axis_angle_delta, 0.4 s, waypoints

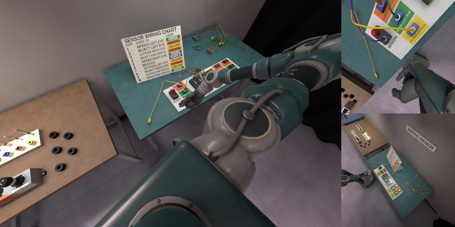R 298 -329 139, 26 94 -24, 2 -25 -97, 12, tips 14 28 124, 15 66 125, 7 43 74, -10 40 66, -21 39 60. Base. Head -44 64. Camera 95 -50 720, 32 -30 -90, -70 -72 0

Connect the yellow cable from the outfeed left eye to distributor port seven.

position: 3.2 4.6 -2.3; rotation: -0.07 0.94 0.32 27.5; thumb: 0.0 0.0 0.0; index: 0.0 0.0 0.0; middle: 0.0 0.0 0.0; little: 0.0 0.0 0.0
base: 0.0 0.0 0.0
head: 0.1 0.0
